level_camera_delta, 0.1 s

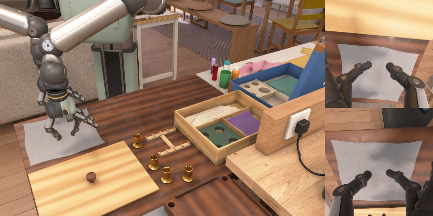R -412 625 951, 3 100 -3, 84 -1 54, 30, tips 0 -25 145, 23 102 129, 0 23 146, -23 102 130. L -330 625 786, -2 100 0, -86 -2 -52, 30, tips 0 25 145, 23 -103 129, 0 -23 146, -23 -102 129. Base. Camera 1505, 0 55 84, 100 0 0

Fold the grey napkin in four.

R485505520502506501501t500500500i500500500m500500500r500501500 L488504508500506499501t500501500i500499500m500500500r500500500 B500500500
